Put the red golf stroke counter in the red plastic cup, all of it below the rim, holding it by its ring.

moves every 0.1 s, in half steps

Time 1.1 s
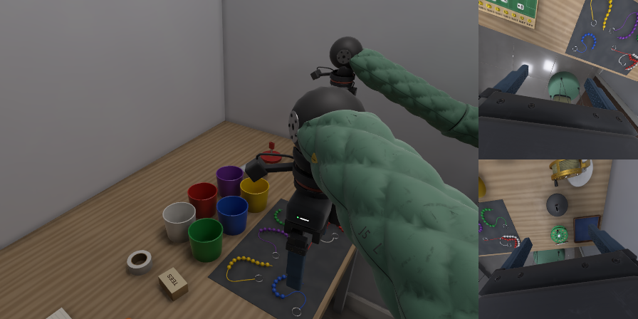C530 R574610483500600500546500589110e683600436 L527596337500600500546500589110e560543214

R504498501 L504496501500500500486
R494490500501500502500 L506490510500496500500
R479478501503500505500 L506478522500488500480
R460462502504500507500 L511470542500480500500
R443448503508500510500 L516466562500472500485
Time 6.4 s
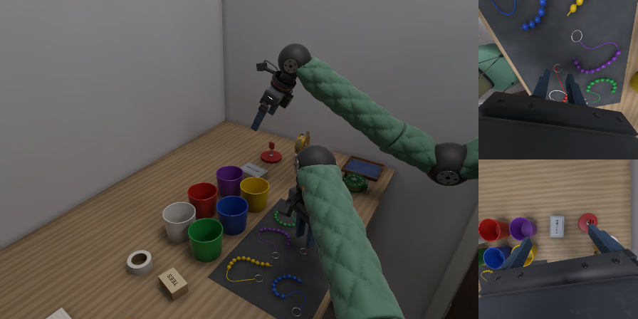C530 R517608485465591523547496588110e643617438 L541649398500600500454500589031e560609274

R502522499e487526503 L501524498e497534512
R502512499e489514501 L501514498e499524512
L502500501500498500500e501508513
hold
hold
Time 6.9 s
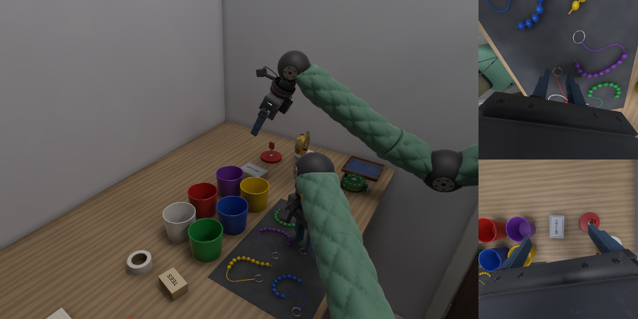C530 R517611485465591523547496588110e643622439 L541653398500600500453500589031e560614274

hold
hold
L501500498
L501504498
L501508498
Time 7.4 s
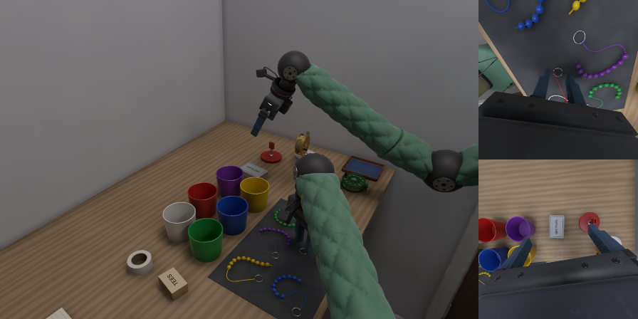C530 R517612485465591523547496588110e643622438 L541653398500600500454500589031e560614274

L502508499
L503508497
L501508496500502500500
L501508498
L502508499
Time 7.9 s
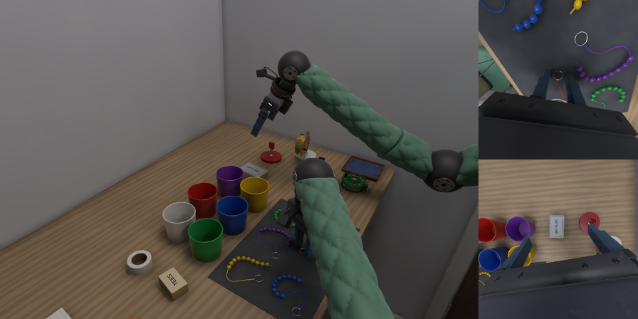C530 R517612485465591523547496588110e643622438 L541656397500600500454500589031e561615273

L502506499
L501504498
L502504501
L502496499
hold
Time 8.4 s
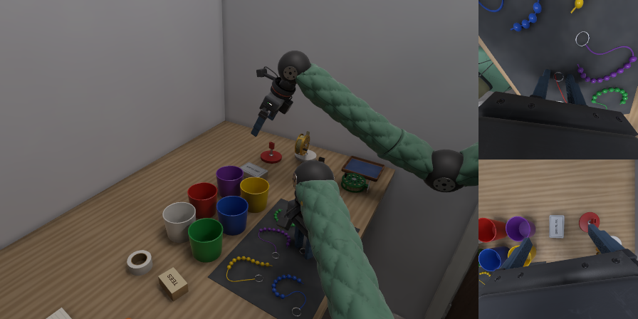C530 R517612485465591523547496588110e643622438 L541657397500600500454500589031e561615273

hold
R502496499
hold
hold
L502498501500500500468
L500500500
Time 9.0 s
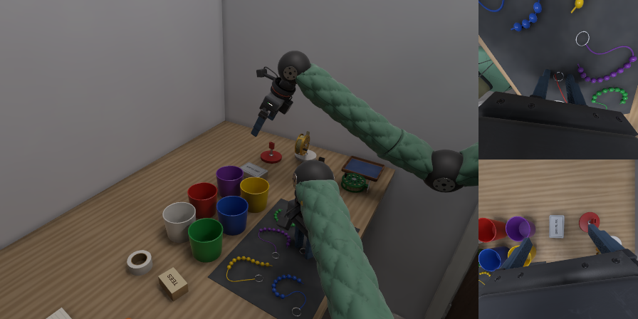C530 R517612485465591523547496588110e643622438 L541657397500600500454500589031e561615273

L501502498
hold
hold
hold
L511482507499504502500
L524460517501508502500
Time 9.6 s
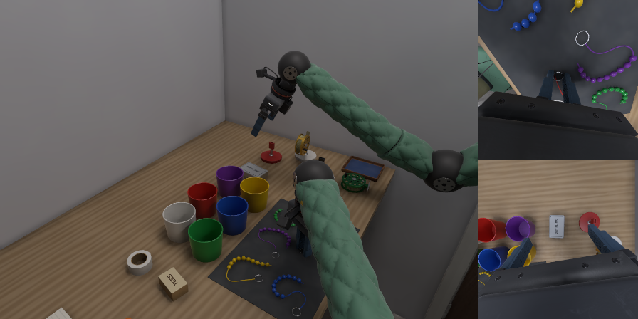C530 R517612485465591523547496588110e643622438 L541657398500600500455500589018e561615274

L538432529501514502500
L546414535501518504500
L551406541501522504500e478458550
L553408541501526504500e463430546
L549404540503530505500e460420547
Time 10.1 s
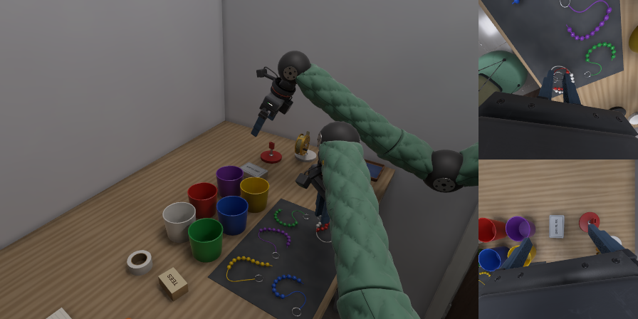C530 R518612485465591523547496588110e643622438 L553636408496600502472497596018e555605283

L547406540503530505500e463412546
L552408539503530503500e468414549
L550404538503530505500e468404549
L541404532501530504500e475414545
L525406521501528504500e482426535
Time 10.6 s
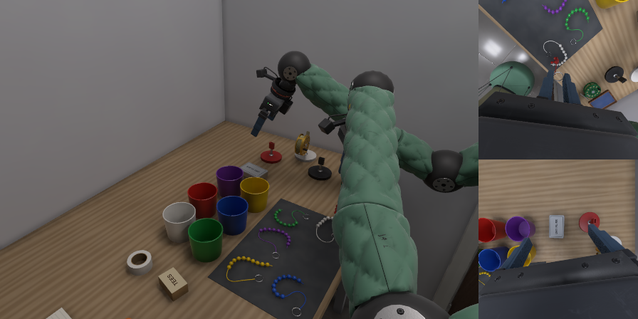C530 R518612485465591523547496588110e643622438 L565611418492600505500495600018e546581294

L509408513501524502500e478412519
L492408506503520503500e479414509
L477414502501516502500e486438505
L470426502502510501500e494458509
L464438505e496468507
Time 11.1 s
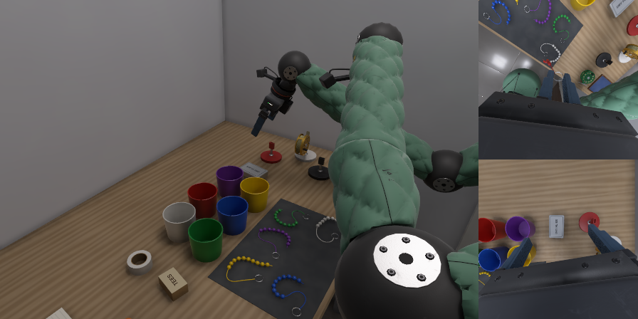C530 R518612485465591523547496588110e643622439 L562589421491599508517494598018e542561296

L457450507500502500500
L448462509
L439470511
L431482510
L424492513
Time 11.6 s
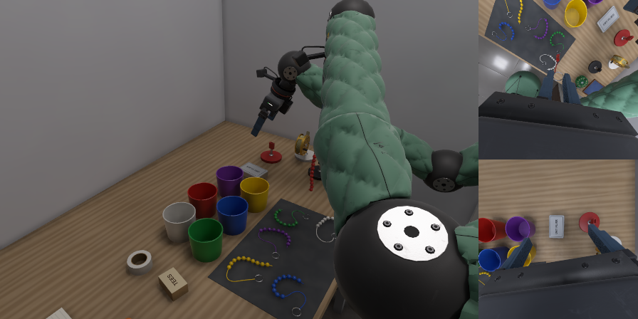C530 R517612485465591523547496588110e643622438 L547580424491599508518494598018e541555298

L415498514
L411498515e503488519
L408496517501500502500e504486522
L408496517e506486531
L407496516
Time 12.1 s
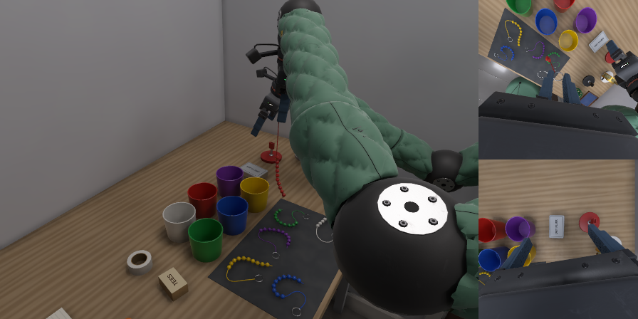C530 R517612485465591523547496588110e643622438 L523580429491599508518494598018e541551301

L405496516
L407498516
L407498516
L413496516
L420496514e521476562
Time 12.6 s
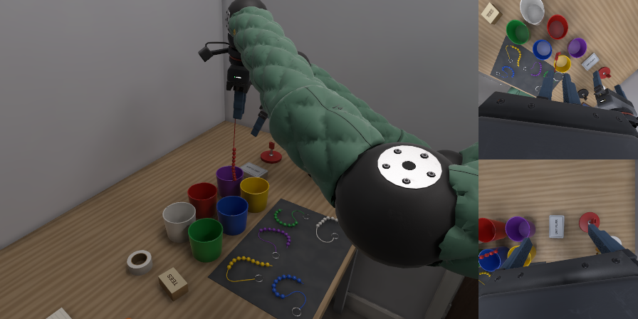C530 R517612485465591523547496588110e643622438 L497580434491599508518494598018e544547311

L430496512
L437496510
L446496508
L453496506
L461496506
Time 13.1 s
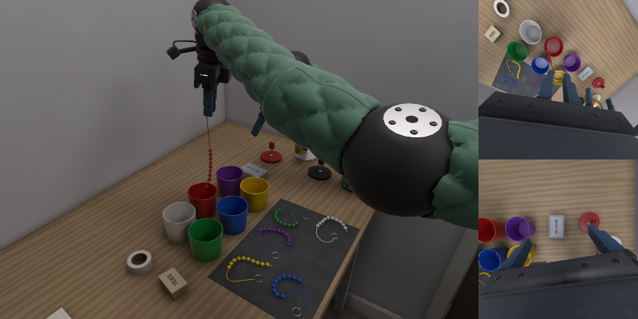C530 R518612485465591523547496588110e643622438 L480580437491599508518494598018e548542322

L468496504
L479496501
L486496498
hold
hold
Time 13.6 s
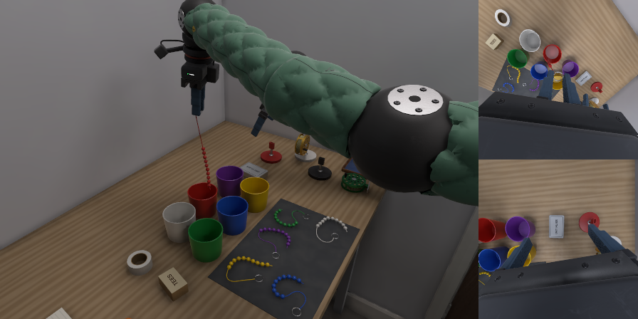C530 R518612485465591523547496588110e643622438 L474580438491599508518494598018e551540328

hold
hold
hold
hold
hold
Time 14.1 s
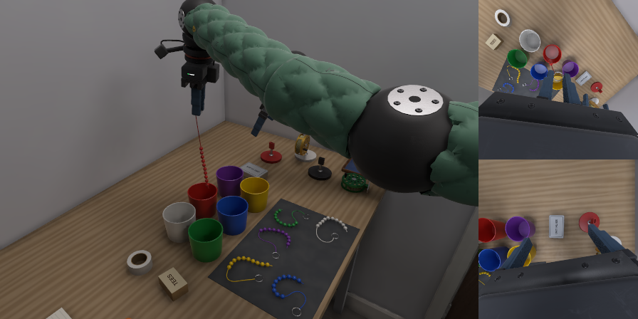C530 R518612485465591523547496588110e643622438 L474580438490599508518494598018e551540327

hold
hold
hold
hold
hold
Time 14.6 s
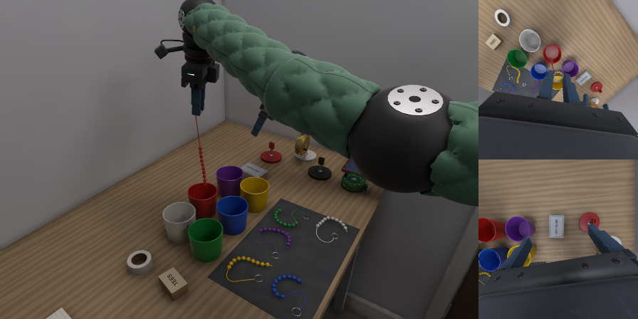C530 R518612485465591523547496588110e643622438 L474580438490599508518494598018e551540327

hold
hold
hold
hold
hold
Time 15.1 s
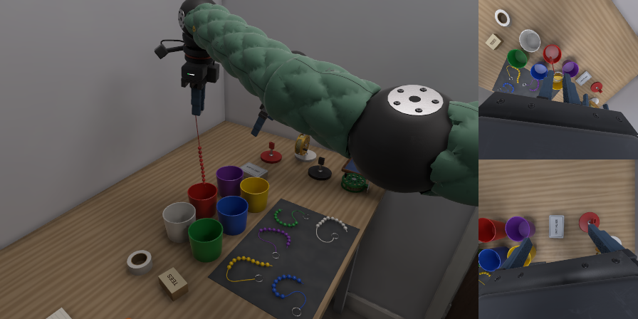C530 R518612485465591523547496588110e643622438 L474580438490599508518494598018e551540327

hold
hold
hold
hold
hold
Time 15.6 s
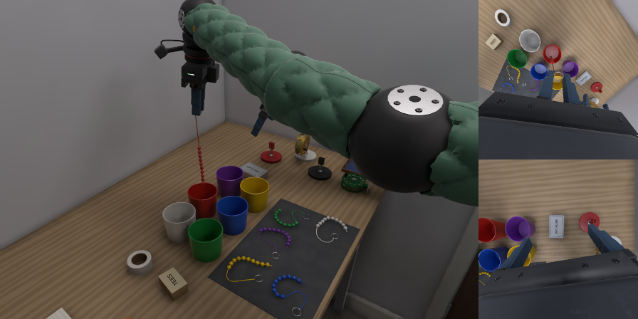C530 R518612485465591523547496588110e643622438 L474580438490599508518494598018e551540327

hold
hold
hold
hold
hold
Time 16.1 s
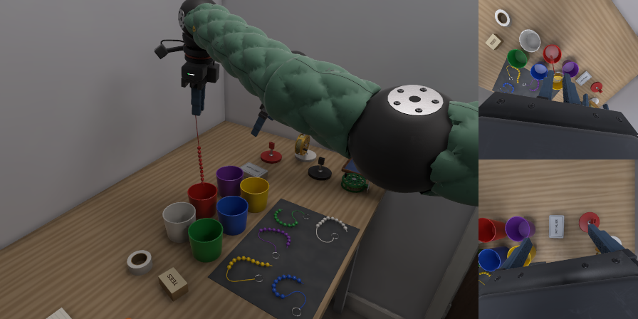C530 R518612485465591523547496588110e643622438 L474580438490599508518494598018e551540327

hold
hold
hold
hold
hold
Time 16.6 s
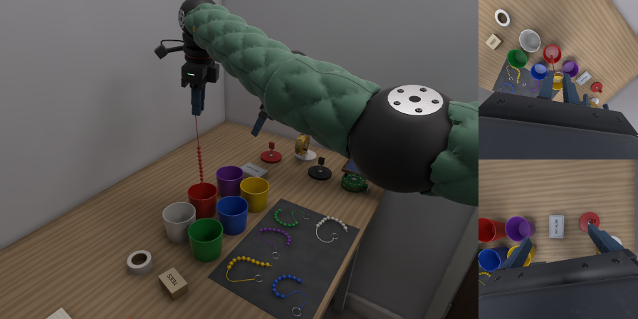C530 R518612485465591523547496588110e643622438 L474580438490599508518494598018e551540327

hold
hold
hold
hold
hold
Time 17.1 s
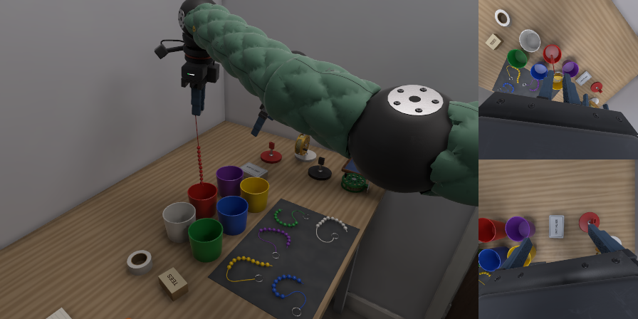C530 R518612485465591523547496588110e643622438 L474580438490599508518494598018e551540327

hold
L503518497
L501542496502500501500
L501570496503500503500
L502588494505500505500
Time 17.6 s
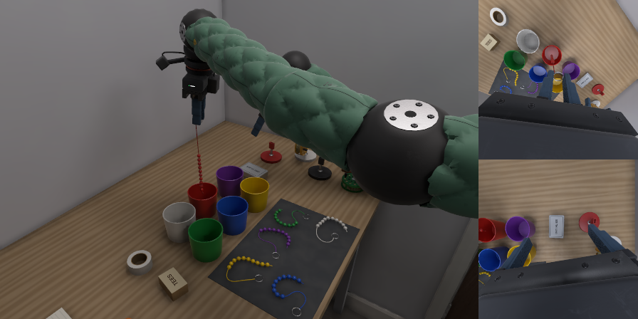C530 R518612485465591523547496588110e643622438 L474589438490599509518493598018e550545326

L502600494505500505500
L501598496505500503500
L501596496503500503500
L501598496503500505500
L499600496505500505500
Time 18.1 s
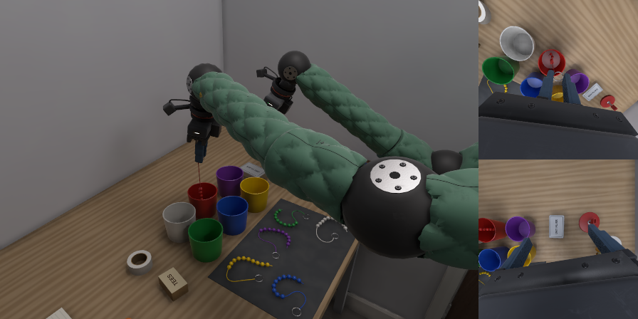C530 R518612485465591523547496588110e643622438 L474616438486598512519491598018e551561323

L497596495505500505500e527546532
L497598495505500505500e527540538
L499596496505500505500
L499582496
L499566496503500503500
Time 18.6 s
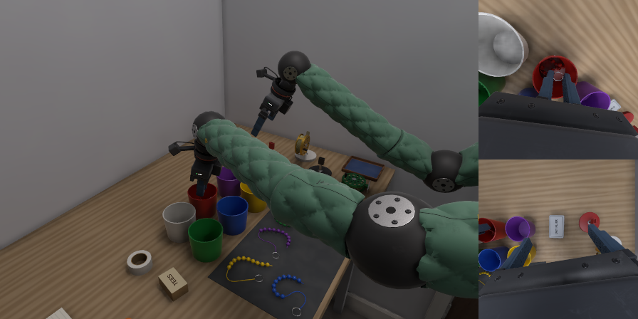C530 R518612485465591523547496588110e643622438 L472643438482597515519488597018e554573324

L501548496
L501530496501500502500
L503514497
hold
hold
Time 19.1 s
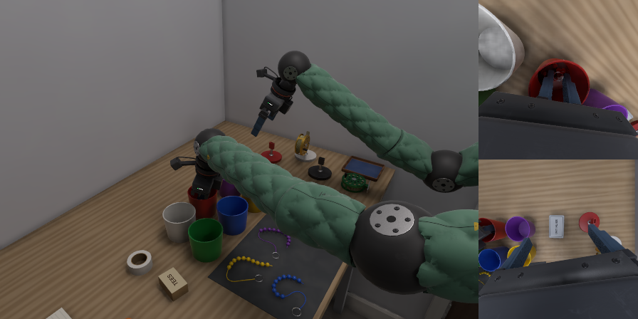C530 R518612485465591523547496588110e643622438 L472652438480597516520487597018e556578325

hold
hold
hold
L502494494
hold
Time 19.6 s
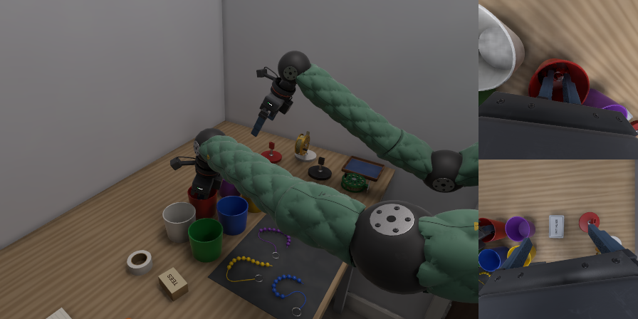C530 R518612485465591523547496588110e643622438 L472652438480597516519487597018e556578325

hold
L503494497
hold
L503494497502500501511
hold
L503494495500500500500
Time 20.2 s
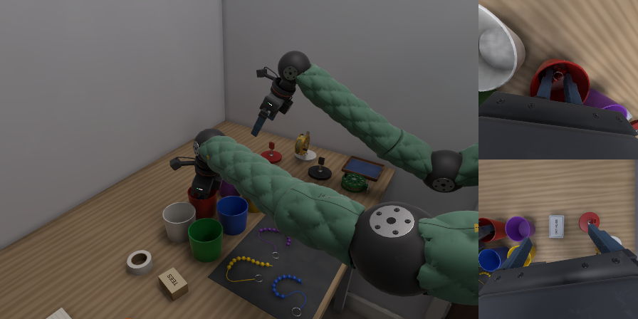C530 R518612485465591523547496588110e643622438 L472651437480597517519487597029e556578324

L503494497
L503492497
L503480497
L503462497
L503438497
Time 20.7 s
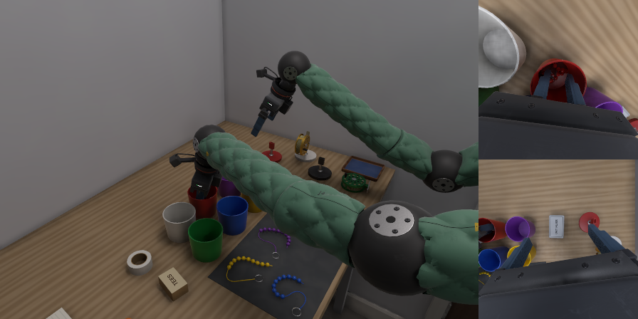C530 R517612485465591523547496588110e643622438 L472648437480597517519487597029e555576324

L501420496
L501402498e499454520
L501392498e497446520
L503392497e498450522
L503404497e503460526
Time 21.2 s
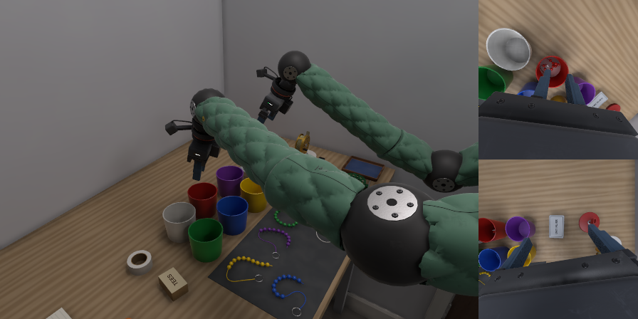C530 R518612485465591523547496588110e643622438 L472623437480597517520487597029e550565319

L501422498e508468531
L501444498e512478532
L503470497e512486532
hold
hold
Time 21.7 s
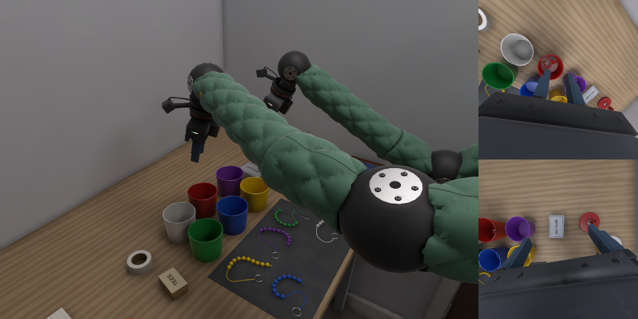C530 R517612485465591523547496588110e643622438 L472611437480597517519487597029e548560318

hold
hold
hold
L505496497
hold
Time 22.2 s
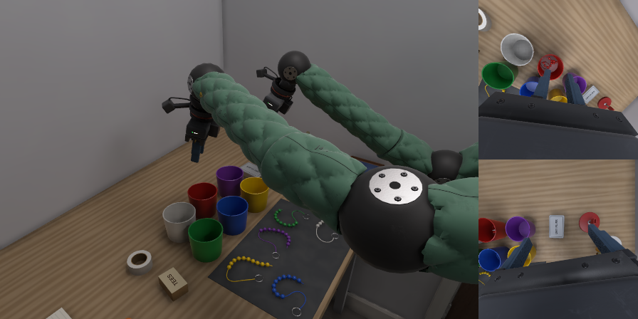C530 R517612485465591523547496588110e643622438 L472612437480597517519487597029e548560318

hold
hold
hold
hold
hold
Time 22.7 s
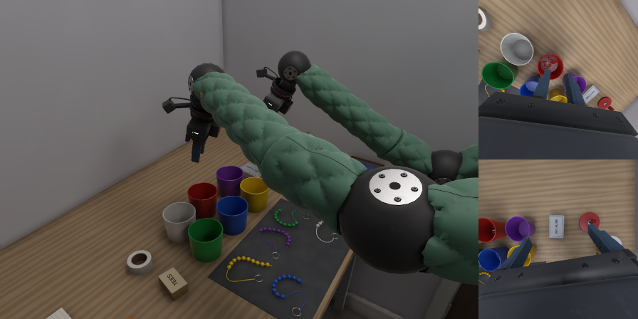C530 R518612485465591523547496588110e643622438 L472612437480597517519487597029e548560318

hold
hold
hold
hold
hold
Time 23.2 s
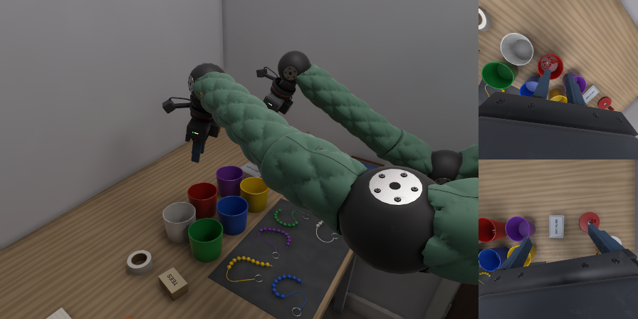C530 R518612485465591523547496588110e643622438 L472612437480597517519487597029e548560318

done
